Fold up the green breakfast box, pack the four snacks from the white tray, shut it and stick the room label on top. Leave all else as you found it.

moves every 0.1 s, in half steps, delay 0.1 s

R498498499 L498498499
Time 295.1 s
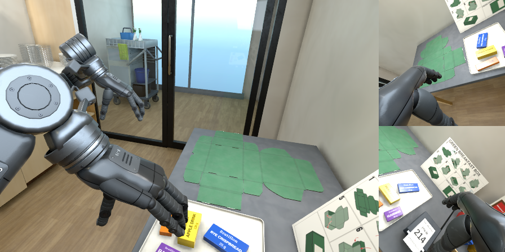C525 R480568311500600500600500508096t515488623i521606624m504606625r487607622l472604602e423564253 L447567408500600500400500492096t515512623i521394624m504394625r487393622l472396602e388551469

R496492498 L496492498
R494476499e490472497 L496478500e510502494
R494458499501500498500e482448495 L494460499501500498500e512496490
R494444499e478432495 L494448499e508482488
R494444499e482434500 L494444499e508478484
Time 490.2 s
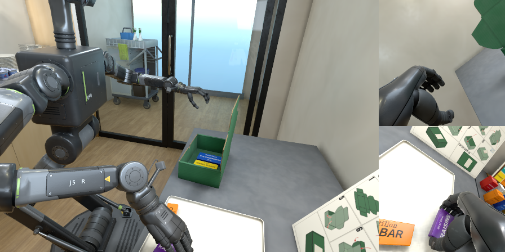C525 R491624341500600500589500454061t516510624i521586625m504586625r487586622l473583609e399557318 L523601540558579479426562527054t515488624i521419625m504418625r488418622l472416609e405576585

R504418513500488500500r500497500
R507452526500474500500
R508482536500466500500
R509492539500460500500
R510496541500460500500
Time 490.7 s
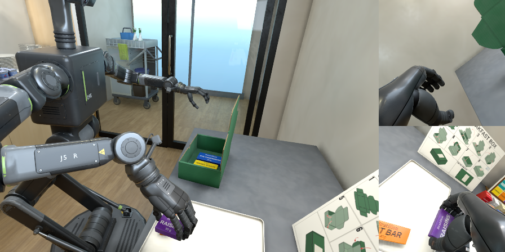C525 R492609346500600500595499468061t516510624i521586625m504586625r487586622l473582609e398552317 L523601540558579479426562527054t515488624i521419625m504418625r488418622l472416609e405576585

R510496541500460500500
R509496543502460501500
R508494540502460501500
R508494540500460500500t499522497i499487499
R509496543500458500500
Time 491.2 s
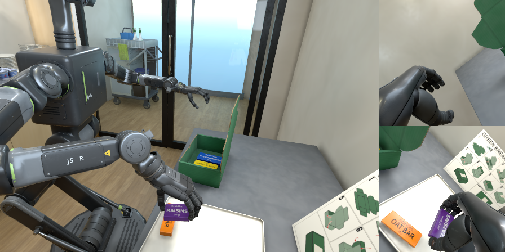C525 R494608357500600500600500507061t516510624i521586625m504586625r487586622l473582609e401557318 L523601540558579479426562527054t515488624i521419625m504418625r488418622l472416609e405576585

R509496543500458500500e520518506
R508496540500460500500e523516508
R508494540500460500500
R508496540500460500500
R510494541503460499500
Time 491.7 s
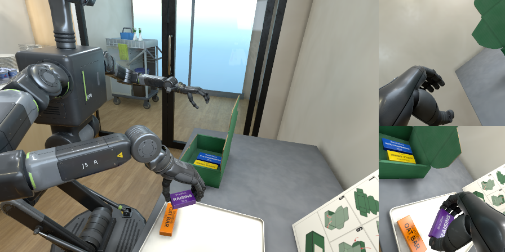C525 R496607367500600499592500539061t515510624i520586625m503586625r487586622l473582609e406561320 L523601540558579479426562527054t515488624i521419625m504418625r488418622l472416609e405576585

R508496540502460501500
R508496540500460500500
R509496543500460500500
R514496555500464500500
R520496569500470500500
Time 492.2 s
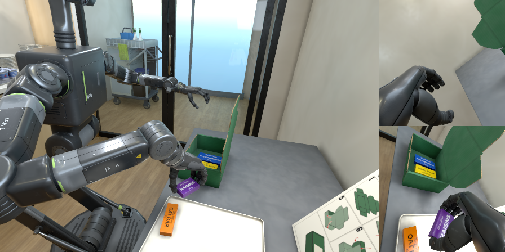C525 R499607379500600500570500572061t515510624i520586625m503586625r487586622l473582609e418569325 L523601540558579480426562527054t515488624i521419625m504418625r488418622l472416609e405576584

R529498587500476500500
R538500601500480500500
R540500609500482500500
R539500608501484498500
R537500607501484498500
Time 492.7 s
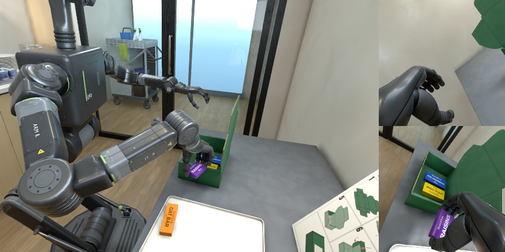C525 R507607401499600500555500584061t515510624i520586625m503586625r487586622l473582609e434577337 L523601540558579480426562527054t515488624i521419625m504418625r488418622l472416609e405576584

R537500607501484498500
R539498608500484500500
R539498606498484499500
R539498608501484498500
R537502607501484498500e557486590
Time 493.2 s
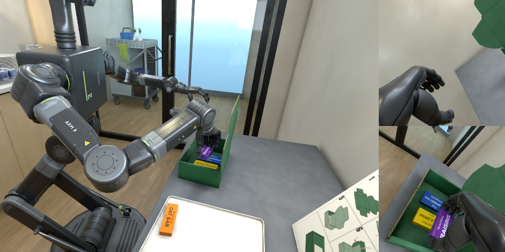C525 R519607432499600499541501591061t515510624i520586625m503586625r487586622l473582609e456579363 L523601540558579479426562527054t515488624i521419625m504418625r488418622l472416609e405576584

R536516604501490498500
R532528591501494498500
R518524557
R506508519
hold
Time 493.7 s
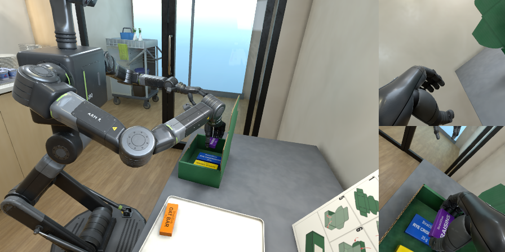C525 R527612453499600499534501594061t515510624i520586625m503586625r487586622l473582609e464578380 L523601540558579479426562527054t515488624i521419625m504418625r488418622l472416609e405577584

hold
hold
hold
Rt498522497i500487500m501492499
R496498498
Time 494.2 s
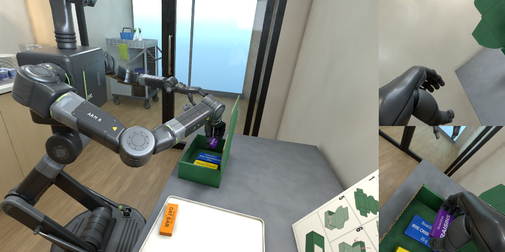C525 R527612453500600500534500594061t515510624i520586625m504586625r487586622l473582609e464578380 L523601540558579479426562527054t515488624i521419625m504418625r488418622l472416609e405576584

hold
R497496496
hold
Rt501522497
R498512499
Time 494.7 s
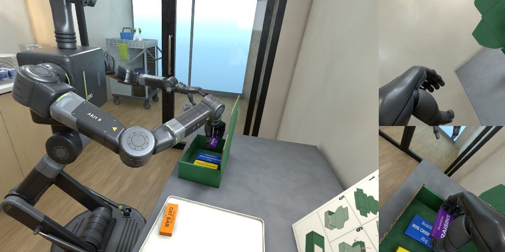C525 R527612453500600500534500594061t514510624i521585626m504586625r487586622l473582609e464578379 L523601540558579479426562527054t515488624i521419625m504418625r488418622l472416609e405576584

R498534499
R496554498
R497560496
R499554497
R498546499
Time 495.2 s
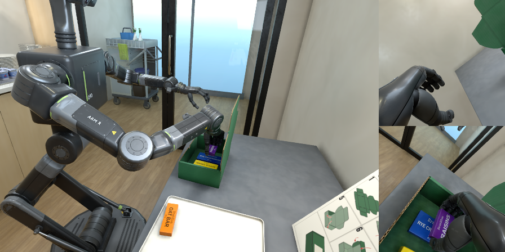C525 R527624453500600500534500594061t514510624i521585626m504586625r487586622l473582609e461583381 L523601540558579479426562527054t515488624i521419625m504418625r488418622l472416609e405577584

R498530499t502523497
hold
Rt501511500i500494500m500496500r500499500
Rt499500500i500499500m500500501r500501500
Rt499499500i500501500m500501500l500501500
